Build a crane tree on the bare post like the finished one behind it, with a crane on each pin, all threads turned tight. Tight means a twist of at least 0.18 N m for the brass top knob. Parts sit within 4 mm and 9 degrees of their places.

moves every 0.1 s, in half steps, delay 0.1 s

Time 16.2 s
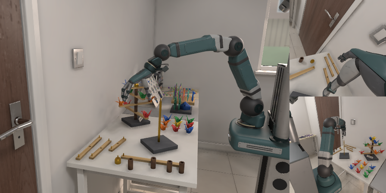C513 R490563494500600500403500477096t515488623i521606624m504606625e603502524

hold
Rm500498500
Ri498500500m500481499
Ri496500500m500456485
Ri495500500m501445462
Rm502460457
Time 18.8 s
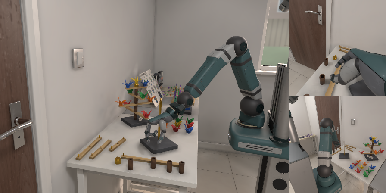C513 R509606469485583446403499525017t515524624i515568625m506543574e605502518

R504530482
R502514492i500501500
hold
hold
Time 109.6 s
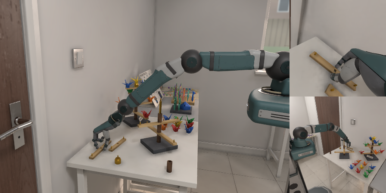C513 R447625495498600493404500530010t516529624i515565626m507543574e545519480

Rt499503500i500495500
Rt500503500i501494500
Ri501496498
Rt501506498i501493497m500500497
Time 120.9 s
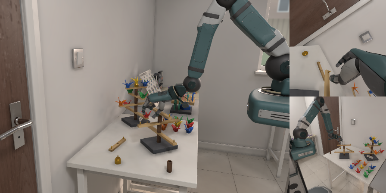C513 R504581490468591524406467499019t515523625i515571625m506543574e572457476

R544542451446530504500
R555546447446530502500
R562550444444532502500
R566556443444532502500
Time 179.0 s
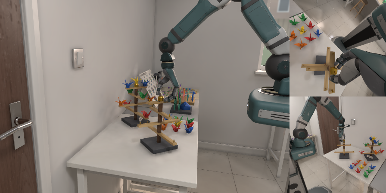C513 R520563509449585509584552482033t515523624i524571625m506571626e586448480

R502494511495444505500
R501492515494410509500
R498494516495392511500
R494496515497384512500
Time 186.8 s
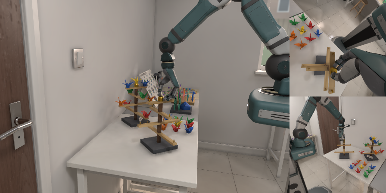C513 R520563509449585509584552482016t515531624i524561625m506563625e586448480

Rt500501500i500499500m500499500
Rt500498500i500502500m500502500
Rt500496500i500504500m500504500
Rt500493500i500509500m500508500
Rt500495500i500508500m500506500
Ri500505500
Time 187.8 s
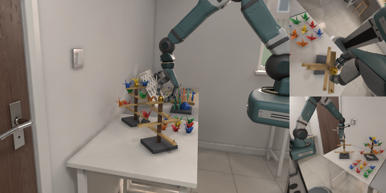C513 R519563509448585503584552489032t515524624i524571625m506571625e586448480

R498492518493390511500
R494496515497384512500
R491498514499382512500
R490500510504382511500
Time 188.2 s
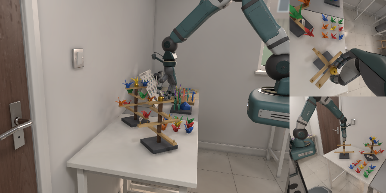C513 R519561511456581461564559549032t515524624i524571625m506571625e588447483

R486500507506382512500
R485500503508380510500
R484498500510380509500
R484498496511382505500
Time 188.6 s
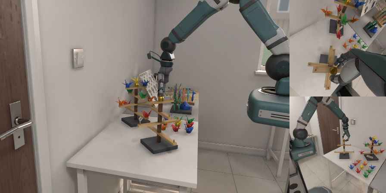C513 R518561511495581442500558581032t515524624i524571625m506571625e587449485

R485498494512382503500
R486498491512382501500
R489500485511382498500
R491500484511382496500
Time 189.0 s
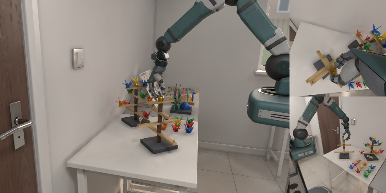C513 R516561511537585463436552556032t515524624i524571625m506571625e584451485

R494500482509382496500
R498500483510382494500
R500502482508380492500
R504502482507382489500
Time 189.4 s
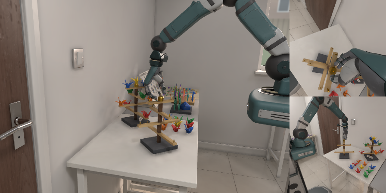C513 R516561509552584511416553492032t515524624i524571625m506571625e581452483

R507502485505382489500
R511500488503382488500
R512500491501382488500
R516500493499382487500
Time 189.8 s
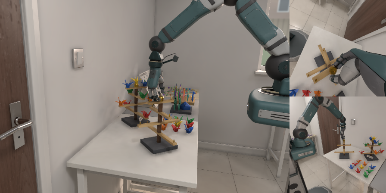C513 R517561508531580551454560434032t515524624i524571625m506571625e580452479

R515500497496380489500
R516498502494382490500
R515498506492382492500
R515502507489384493500
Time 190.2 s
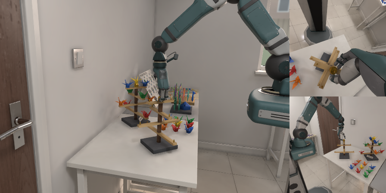C513 R518561508487581557525558422032t515524624i524571625m506571625e582450478

R512506511489388495500
R508508510490408498500
R505506505494450499500
R502502500498484500500
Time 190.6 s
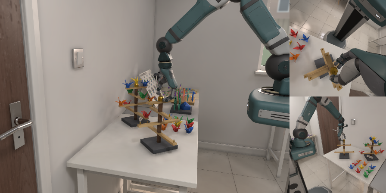C513 R519562509459585532570552452032t515524624i524571625m506571625e584448479

hold
hold
Rt500505500i500496500m501495500
hold
Rt500505500i500496500m500495500
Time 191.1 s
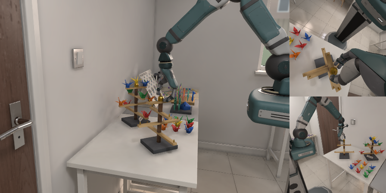C513 R519562508457585528574552457032t515524624i524571625m506570625e584448479

Rt500504500i500495500m500495500
Rt500504500m500495500
Ri500495500m500500499
Rt500499500i500495500m500501499
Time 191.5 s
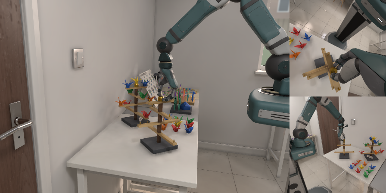C513 R519562508457586528574552456019t515530624i524564625m507565626e585448479

Ri500495500
Rt500504499i499499499m500497500
Rt501508498i499498498m500495499
Rt501509498i499497499m500495499
Rt501509498i499496499m499494498
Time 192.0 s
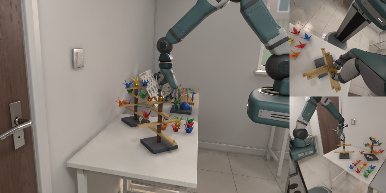C513 R519562508457586528574552456018t515530624i524562625m507564625e585448479

R498500500502514500500t501507498m499495498
R493502494506548501500i499497499
R490504490510580502500t501507498m500494498
R486504491511600505500t501509498i500496499
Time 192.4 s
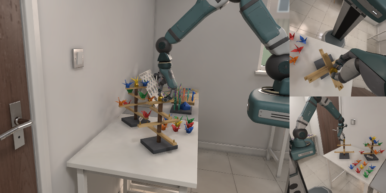C513 R519562508464585539562553443017t515531624i524561625m506564625e584449478

R485504493511608507500
R482504496508610508500
R484504500506610508500t500511497i499497499
R485504505506610510500
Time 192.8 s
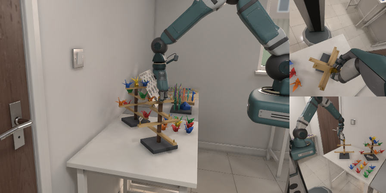C513 R518563507501581559505559420018t515529625i524560625m506564624e581451478

R484502509504610511500
R487502511501610513500
R489502514499610512500
R492500517497610512500
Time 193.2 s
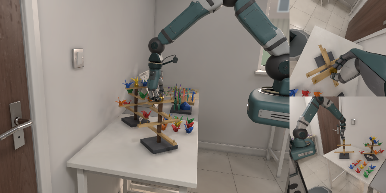C513 R516563507535580548449559438018t515529625i524561625m506564625e579453480

R494500517496610509500
R498500520494610509500
R499500520494610509500
R504500519492610506500
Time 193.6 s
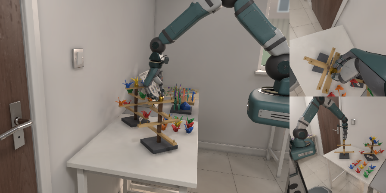C513 R516563509553585503415553502016t514531624i524561625m506563625e579453483

R506500518490608506500
R509502514491610504500t502509498i500499500m500496499
R511502513489608502500t503508498m500497499
R512502511490600500500t503509498m500496499
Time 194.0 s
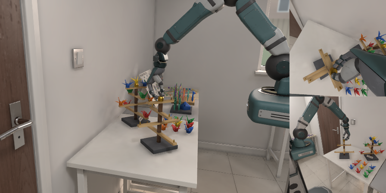C513 R516563511534585461439552560016t512531624i524561625m507564625e582451485

R511502507492580498500t504510497m499494498
R505502503494544499500i499497499
R502502500498514498500
Rt505511497
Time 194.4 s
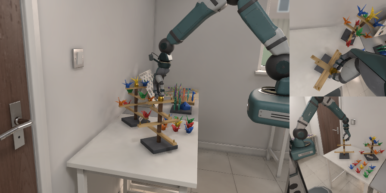C513 R517563512512583446471555578017t512531624i524561625m506564625e585450486

Ri500498499
Rt503507499i500499500m500497499
Rt500501500i500499500m500499500
R498500500t500498500i500502500m500502500
Rt500496500i500504500m500504500
Rt501492500i500510500m500508500
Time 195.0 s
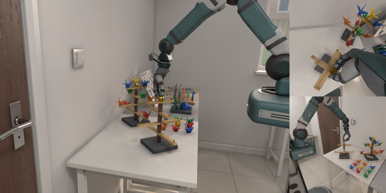C513 R517563512513583446472556578018t512529624i524561625m506564625e585450486

Rt502489500i500512500m500509500
Rt502492500m500507500
Rt502496500
hold
